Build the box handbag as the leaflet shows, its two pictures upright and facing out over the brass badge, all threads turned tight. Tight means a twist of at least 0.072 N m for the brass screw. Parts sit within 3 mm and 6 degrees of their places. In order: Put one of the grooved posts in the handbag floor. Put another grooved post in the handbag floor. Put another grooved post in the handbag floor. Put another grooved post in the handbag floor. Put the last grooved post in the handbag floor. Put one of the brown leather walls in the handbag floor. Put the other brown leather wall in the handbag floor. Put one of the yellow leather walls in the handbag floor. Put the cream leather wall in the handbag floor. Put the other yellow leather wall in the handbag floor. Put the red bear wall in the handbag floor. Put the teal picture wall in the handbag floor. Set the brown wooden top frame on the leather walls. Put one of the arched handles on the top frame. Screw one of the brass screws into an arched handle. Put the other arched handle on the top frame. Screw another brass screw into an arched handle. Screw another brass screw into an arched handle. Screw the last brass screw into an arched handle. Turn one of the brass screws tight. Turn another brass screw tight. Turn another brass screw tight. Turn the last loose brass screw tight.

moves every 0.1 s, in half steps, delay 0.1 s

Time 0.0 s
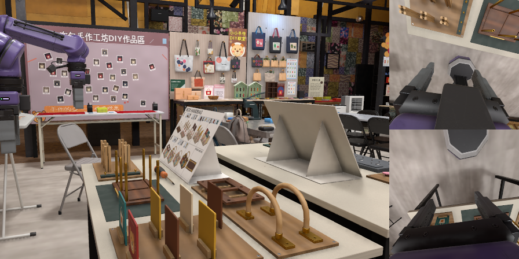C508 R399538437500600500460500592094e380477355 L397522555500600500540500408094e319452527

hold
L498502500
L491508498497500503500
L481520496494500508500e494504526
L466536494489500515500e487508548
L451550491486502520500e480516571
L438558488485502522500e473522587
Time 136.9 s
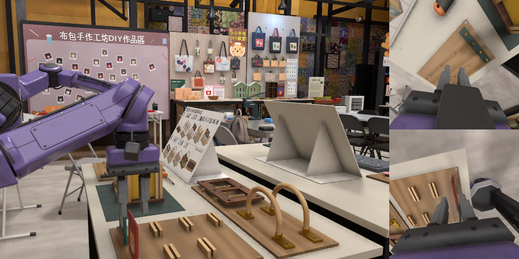C508 R476563403500600500407500464030e410537360 L432565588500600500444500417022e351490604

R498538499
R497552497498502499500
R497562497
R498560499
R500548500
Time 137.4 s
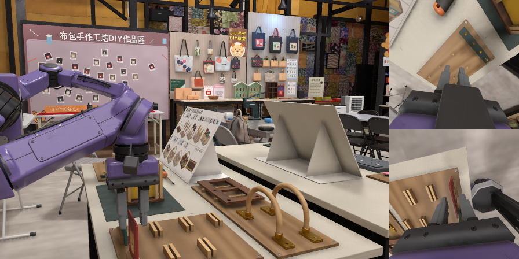C508 R476572402500600500406500465030e406543362 L432564588500600500444500417022e351490604

R500532500e491530513
R500518500e494520508
hold
hold
R500500500500500500470
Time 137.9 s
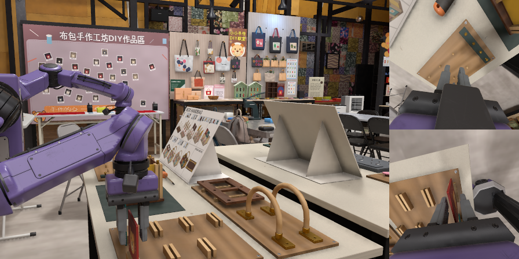C508 R476577402500600499406500465030e405547363 L432565588500600500444500417022e351491604

hold
hold
hold
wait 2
R500490500
R498478500
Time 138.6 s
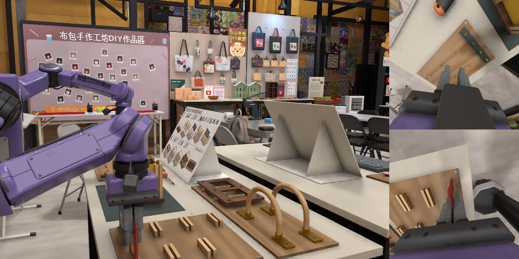C508 R476577402500600500406500465007e405546363 L432565588500600500444500417022e351491604

R499454502
R496430509
R494404518
R491388529
R490388533
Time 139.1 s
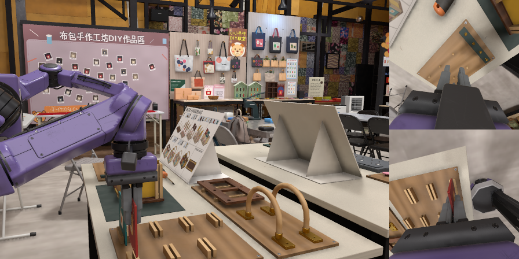C508 R475563404501600499406501465007e409536360 L432564588500600500444500417022e351491604

R488396538
R487418548
R482438564
R474462589
R468476608
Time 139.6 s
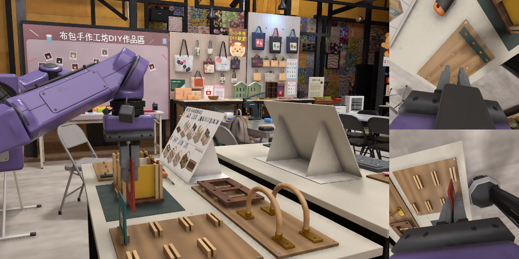C508 R472547415501600499406500465007e418523359 L432564588500600500444500417022e351491604

R462484624
R460488633
R458488635
R459488637
R461488637
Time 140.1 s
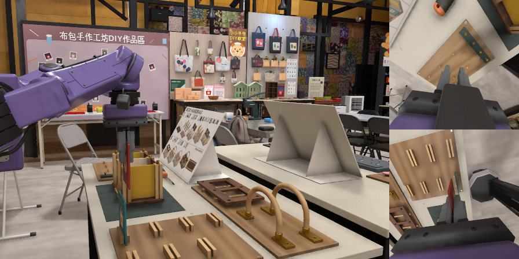C508 R465544440500600498406500465007e433511366 L432564588500600500444500417022e351491604

R461488637
R461488637
R459488637504498499500
R459490637
R459490639
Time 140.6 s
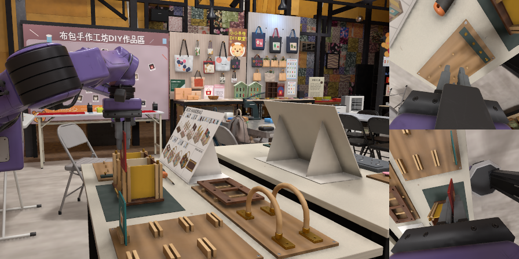C508 R457542467501600499407500464007e449494385 L432565588500600500444500417022e351491604

R461492639
R461494639
R461496639e531456639
R461498639e523466640
R461498639e513474641
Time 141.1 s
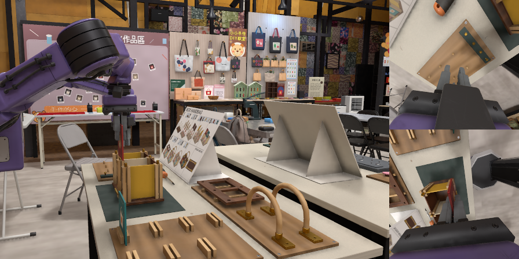C508 R449541494501600499407500464007e457482412 L432565588500600500444500417022e351491604

R461498637e504480637
R463498628
R468500615
R473504595
R480508573
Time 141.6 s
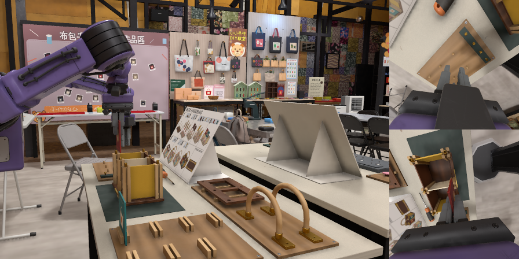C508 R442541519500600499407500464007e457479437 L432565588500600500444500417022e351491604

R488512546
R496516526
Re504514509
R501508504
hold
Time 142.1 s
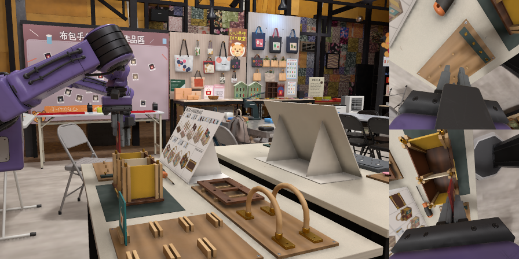C508 R440544525501600500407500464007e456480443 L432565588500600500444500417022e351491604

hold
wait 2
R501504498498500500500
R500510498
R500514498
R500516500498500500500
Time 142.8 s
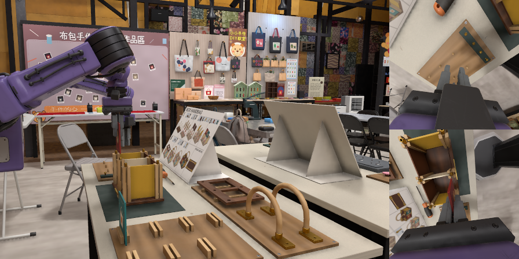C508 R441544525500600499407500464007e456481443 L432564588500600500444500417022e351491604

R500514500
R500514500
R500514500
R500516498
R500516498
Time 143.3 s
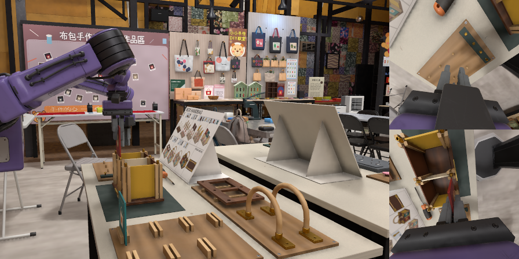C508 R441547525500600499407500464007e457482444 L432565588500600500444500417022e351491604

R500514498
R500514500
hold
hold
hold
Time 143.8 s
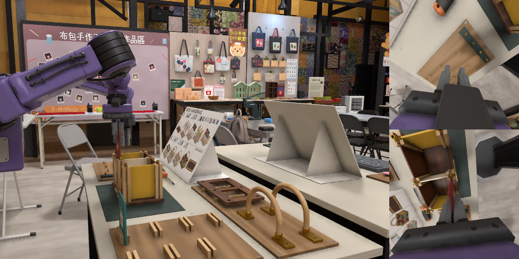C508 R441550525500600499407500464007e457483444 L432564588500600500444500417022e351491604

hold
R500508500
R500520500
R500540500
R500560500e512532507
R500576500e515542511
